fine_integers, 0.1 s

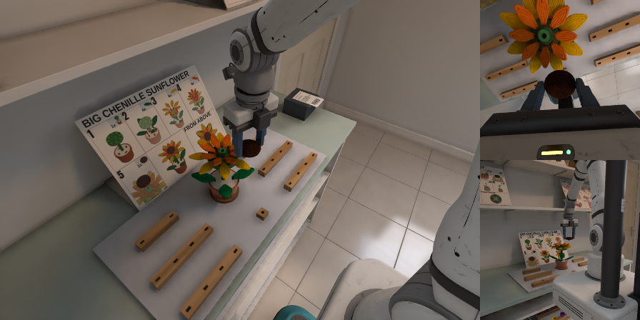R 470 -133 254, 0 0 -100, -24 -97 0, 55. Base. Camera 218 222 644, 43 -55 -71, -78 -63 2
47009,-13302,25388,31153,-3773,-5,5454,0,0,0

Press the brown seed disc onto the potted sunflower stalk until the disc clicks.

52319,-13081,25007,31026,-4714,-12,4494,-9,0,0
